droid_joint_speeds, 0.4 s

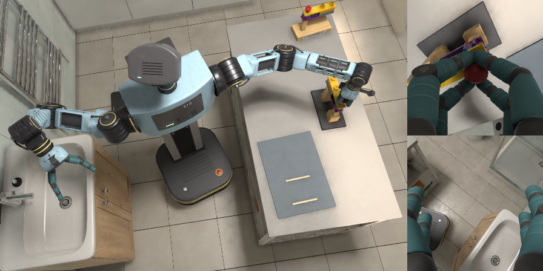R joints 106 134 -42 129 131 -98 78, 219 -406 1332, 66 16 -73, 34 -93 10, 112, tips 19 -66 131, 19 66 131, -19 66 131, -19 -66 131. L joints -19 64 43 69 59 -100 94, 279 694 984, 0 0 -100, 67 -74 0, 0, tips 20 5 130, 19 -8 130, -19 -7 130, -19 9 130. Torso joints 785. Base. Camera 668 -76 2379, -35 10 -93, 44 90 -7

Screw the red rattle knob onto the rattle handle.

[0.00, 0.00, 0.00, 0.00, 0.00, 0.00, 0.00, 0.00, 0.000, 0.000, 0.000, 0.000, 0.000, 0.000, 0.000, 0.000, 0.000, 0.000, 0.000, 0.000, 0.01, 0.00, -0.01, 0.00, 0.00, 0.00, 0.00, 1.00, 0.000, -0.002, -0.001, 0.000, 0.004, -0.002, 0.000, 0.002, -0.002, 0.000, -0.004, -0.002, 0.000, 0.000, 0.000, 0.000]
